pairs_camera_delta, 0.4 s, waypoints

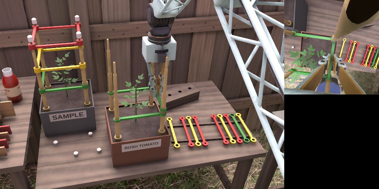R 63 -16 1245, -1 82 58, 98 -11 18, 10. Base. Camera 1000, 1 -81 -58

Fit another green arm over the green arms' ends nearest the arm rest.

position x=+0 y=+11 z=+7 rotation rx=+0.3 ry=+0.0 rz=+0.1 grip=-10 | base forward=+0 left=+0 turn_left=+0.0
